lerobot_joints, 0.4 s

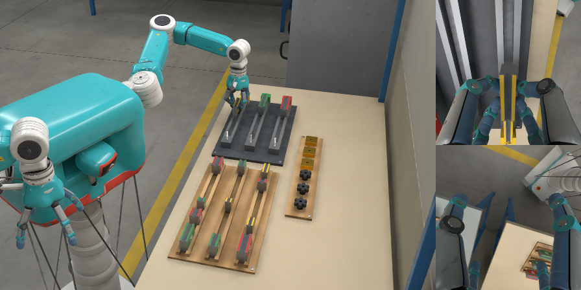R joints 115 81 -76 109 123 -104 -34, 375 -293 1145, 0 -1 -100, 0 100 -1, 126, tips 0 -73 123, 72 0 123, 0 72 123, -72 0 123. L joints 90 145 -101 116 -77 82 -123, 154 628 952, -1 0 -100, -33 -94 1, 22, tips 0 17 121, 18 0 122, 0 -18 122, -18 0 122. Torso joints 386. Base. Camera 1140 -657 1871, -53 63 -56, 77 64 0
{"right_j1.pos": 114.6, "right_j2.pos": 81.1, "right_j3.pos": -75.9, "right_j4.pos": 108.6, "right_j5.pos": 122.7, "right_j6.pos": -104.4, "right_j7.pos": -33.8, "right_grip.pos": 100, "right_thumb_x.pos": 0.0, "right_thumb_y.pos": -72.6, "right_thumb_z.pos": 123.2, "right_index_x.pos": 72.4, "right_index_y.pos": 0.0, "right_index_z.pos": 123.3, "right_middle_x.pos": 0.0, "right_middle_y.pos": 72.4, "right_middle_z.pos": 123.3, "right_ring_x.pos": -72.4, "right_ring_y.pos": 0.0, "right_ring_z.pos": 123.3, "left_j1.pos": 90.3, "left_j2.pos": 145.3, "left_j3.pos": -101.0, "left_j4.pos": 115.7, "left_j5.pos": -77.2, "left_j6.pos": 82.1, "left_j7.pos": -123.5, "left_grip.pos": 17, "left_thumb_x.pos": 0.0, "left_thumb_y.pos": 17.0, "left_thumb_z.pos": 121.3, "left_index_x.pos": 18.3, "left_index_y.pos": 0.0, "left_index_z.pos": 122.1, "left_middle_x.pos": 0.0, "left_middle_y.pos": -18.4, "left_middle_z.pos": 122.2, "left_ring_x.pos": -17.8, "left_ring_y.pos": 0.0, "left_ring_z.pos": 121.8, "t1.pos": 386.3, "forward.pos": 0.0, "left.pos": 0.0, "turn_left.pos": 0.0}

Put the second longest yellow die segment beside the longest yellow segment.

{"right_j1.pos": 114.6, "right_j2.pos": 81.2, "right_j3.pos": -75.9, "right_j4.pos": 108.7, "right_j5.pos": 122.7, "right_j6.pos": -104.3, "right_j7.pos": -33.8, "right_grip.pos": 100, "right_thumb_x.pos": 0.0, "right_thumb_y.pos": -72.5, "right_thumb_z.pos": 123.2, "right_index_x.pos": 72.3, "right_index_y.pos": 0.0, "right_index_z.pos": 123.3, "right_middle_x.pos": 0.0, "right_middle_y.pos": 72.3, "right_middle_z.pos": 123.3, "right_ring_x.pos": -72.3, "right_ring_y.pos": 0.0, "right_ring_z.pos": 123.3, "left_j1.pos": 90.0, "left_j2.pos": 145.2, "left_j3.pos": -102.1, "left_j4.pos": 116.2, "left_j5.pos": -77.8, "left_j6.pos": 80.8, "left_j7.pos": -123.2, "left_grip.pos": 6, "left_thumb_x.pos": 0.0, "left_thumb_y.pos": -5.0, "left_thumb_z.pos": 107.3, "left_index_x.pos": -16.7, "left_index_y.pos": -1.0, "left_index_z.pos": 95.1, "left_middle_x.pos": 1.0, "left_middle_y.pos": 17.6, "left_middle_z.pos": 94.2, "left_ring_x.pos": 16.2, "left_ring_y.pos": -1.0, "left_ring_z.pos": 95.8, "t1.pos": 386.4, "forward.pos": 0.0, "left.pos": 0.0, "turn_left.pos": 0.0}
